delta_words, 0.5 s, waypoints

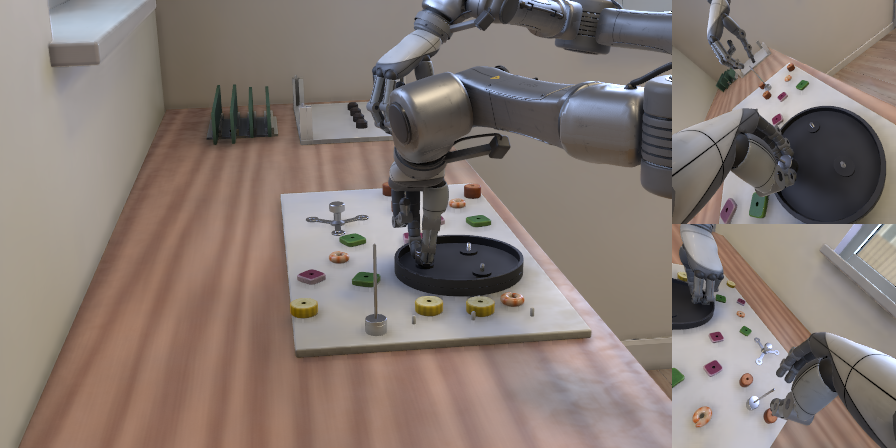R 100 331 1459, 0 100 0, -89 0 -46, 32, tips 15 27 134, 26 75 135, 7 75 135, -11 44 72. L 103 429 1137, -1 100 -2, 8 -2 -100, 16, tips 16 -34 134, 26 -66 135, 7 -66 135, -11 -46 60. Base. Camera 473, -1 32 95, 100 3 0

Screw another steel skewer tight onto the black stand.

R left 1 down 1 near 1 tipaway 0 close 1t500500500i500500499m500500500r500500500 L left 1 away 1 cw 61 tipright 1 close 15t501481493i498512496m500510496r500500501 B500500500
